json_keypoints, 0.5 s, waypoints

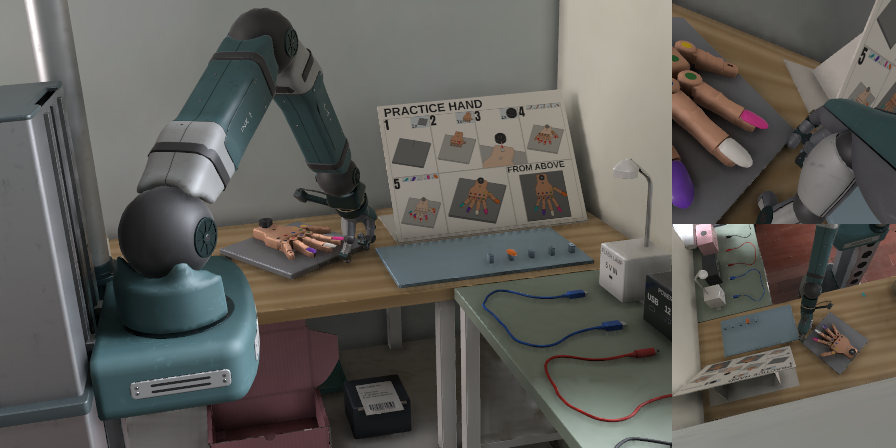R 397 551 6, -9 11 -99, 69 73 2, 38, tips 15 10 114, 14 83 115, 6 44 75. Base. Camera 111 -938 591, 16 93 -32, 98 -18 -6
{"arm": {"points": [407.5, 538.0, 124.8, 377.1, 529.8, 5.4, 416.9, 572.0, 6.5], "thumb": [14.7, 10.4, 113.7], "index": [14.1, 83.0, 114.8], "middle": [6.0, 43.8, 74.5]}, "base": [0.0, 0.0, 0.000]}

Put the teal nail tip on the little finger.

{"arm": {"points": [390.2, 588.4, 126.4, 372.2, 566.0, 5.9, 404.8, 617.6, 7.0], "thumb": [14.4, 10.6, 113.6], "index": [16.3, 89.6, 115.5], "middle": [6.0, 43.8, 74.6]}, "base": [0.2, 0.0, 0.000]}
